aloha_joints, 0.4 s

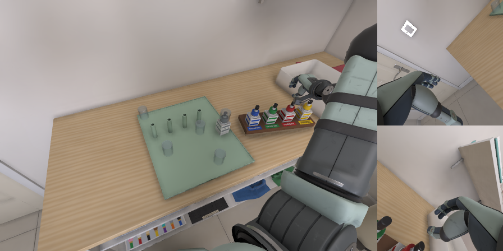R joints 152 42 -72 93 -48 21 -25, 369 -704 168, 39 -27 -88, 73 -49 47, 27, tips 12 19 105, 20 59 105, 5 59 105, -8 34 55. L joints 158 -8 -42 124 -39 -5 -15, 457 325 204, 0 0 -100, -100 0 0, 81, tips 13 10 103, 18 -89 104, 3 -89 105, -11 -90 102. Torso joints 668. Base. Head -33 48. Camera 119 -44 599, 56 -36 -75, -54 -84 0
[2.751, -0.136, -0.731, 2.160, -0.680, -0.090, -0.258, 1.00, 0.013, 0.010, 0.103, 0.018, -0.089, 0.104, 0.003, -0.089, 0.105, -0.011, -0.090, 0.102, 2.658, 0.729, -1.258, 1.626, -0.843, 0.364, -0.436, 0.33, 0.012, 0.019, 0.105, 0.020, 0.059, 0.105, 0.005, 0.059, 0.105, -0.008, 0.034, 0.055, 0.668, 0.000, 0.000, 0.000, -0.574, 0.845]

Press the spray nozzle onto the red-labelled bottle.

[2.752, -0.137, -0.730, 2.160, -0.680, -0.090, -0.258, 1.00, 0.013, 0.010, 0.103, 0.018, -0.089, 0.104, 0.003, -0.089, 0.105, -0.011, -0.090, 0.102, 2.658, 0.732, -1.258, 1.623, -0.843, 0.363, -0.436, 0.43, 0.056, 0.074, 0.073, 0.022, 0.117, 0.085, 0.004, 0.119, 0.095, -0.013, 0.092, 0.097, 0.668, 0.000, 0.000, 0.000, -0.574, 0.845]
